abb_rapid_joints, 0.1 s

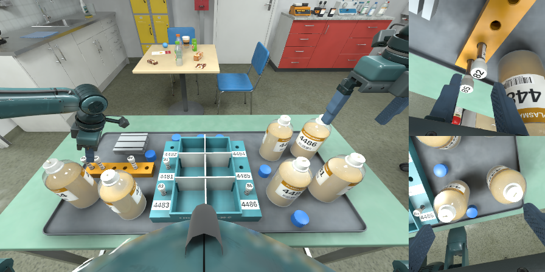R joints 103 69 -77 111 -76 112 -134, 382 -329 314, 0 0 -100, -1 -100 0, 110. L joints 105 53 -123 99 84 -89 -29, 443 371 118, -11 39 -91, -96 -27 0, 37. Torso joints 420. Base. Head 0 45. Camera 111 0 530, 71 0 -71, 0 -100 0
T_ROB_R: MoveAbsJ [102.6,69.3,-76.6,111.4,-75.9,111.7,-134.3], vmax, fine, tool0;
T_ROB_R: g_MoveTo 110.0;
T_ROB_L: MoveAbsJ [105.3,52.7,-123.0,99.4,84.0,-88.9,-29.2], vmax, fine, tool0;
T_ROB_L: g_MoveTo 37.5;
Set_torso [419.9];
Set_base [0.0,0.0,0.0];
Set_head [-0.1,45.0];

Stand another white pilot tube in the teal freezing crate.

T_ROB_L: MoveAbsJ [102.0,52.2,-122.8,98.4,82.1,-86.7,-28.3], vmax, fine, tool0;
Set_base [-0.3,-0.1,0.0];
